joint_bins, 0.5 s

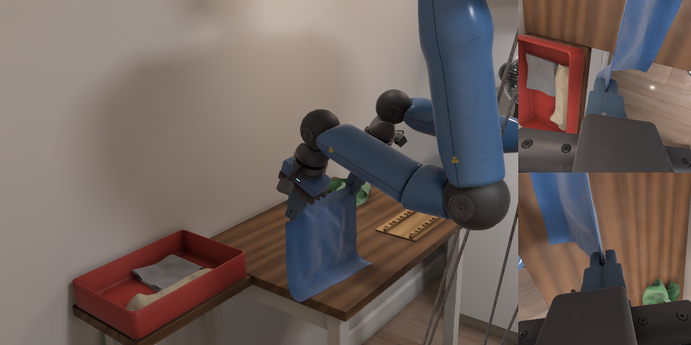R joints -36 -11 119 -10 -84 -57, 402 -31 190, 42 9 -90, 91 1 42, 5. L joints -2 -20 127 5 -82 -88, 401 182 201, 42 -11 -90, -91 0 -42, 2. Torso joints 790. Base. Camera -375 1067 702, 66 -67 -33, -72 -69 -5

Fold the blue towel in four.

141 141 96 133 149 118 0 128 145 94 128 144 126 9 128 128 128 128
